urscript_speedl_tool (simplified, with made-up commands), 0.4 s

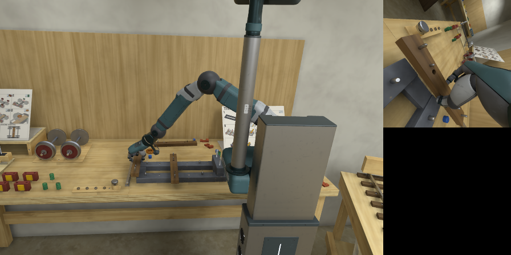R -262 707 1285, -5 92 39, -100 -1 -9, 19, tips 15 23 124, 16 70 126, 6 44 64. Base. Camera 781, 1 37 93, 100 -4 0

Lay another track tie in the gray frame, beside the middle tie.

speedl(in_tool([0.052, -0.107, -0.025, -0.01, 0.01, -0.01]), a=5)
rq_move(243)
set_thumb([0.000, 0.000, 0.000])
set_index([0.000, 0.000, 0.000])
set_middle([0.000, 0.003, -0.001])
set_base([0.000, 0.000, 0.000])
